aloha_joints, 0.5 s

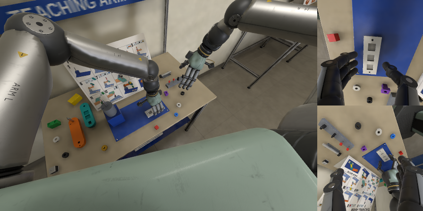R joints 112 61 -112 109 -63 21 -25, 525 -244 1048, 9 40 -91, -98 22 0, 126, tips 0 -75 145, 23 74 147, 0 74 147, -23 74 147. L joints 102 -5 -125 92 -51 11 26, 464 -67 880, -1 -3 -100, 94 33 -2, 59, tips 0 39 145, 23 -38 146, 0 -38 146, -23 -37 147. Torso joints 778. Base. Camera 121 -18 1488, 49 -11 -86, -22 -98 0
[1.786, -0.091, -2.184, 1.597, -0.896, 0.200, 0.459, 0.47, 0.000, 0.039, 0.145, 0.023, -0.038, 0.146, 0.000, -0.038, 0.146, -0.023, -0.037, 0.147, 1.961, 1.065, -1.951, 1.902, -1.094, 0.364, -0.443, 1.00, 0.000, -0.075, 0.145, 0.023, 0.074, 0.147, 0.000, 0.074, 0.147, -0.023, 0.074, 0.147, 0.778, 0.000, 0.000, 0.000]

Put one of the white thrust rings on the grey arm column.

[1.837, -0.076, -2.158, 1.630, -0.915, 0.233, 0.473, 0.47, 0.000, 0.039, 0.145, 0.023, -0.038, 0.146, 0.000, -0.038, 0.147, -0.023, -0.038, 0.147, 1.962, 1.065, -1.951, 1.901, -1.095, 0.366, -0.443, 1.00, 0.000, -0.075, 0.145, 0.023, 0.074, 0.147, 0.000, 0.074, 0.147, -0.023, 0.074, 0.147, 0.777, 0.000, 0.000, 0.000]
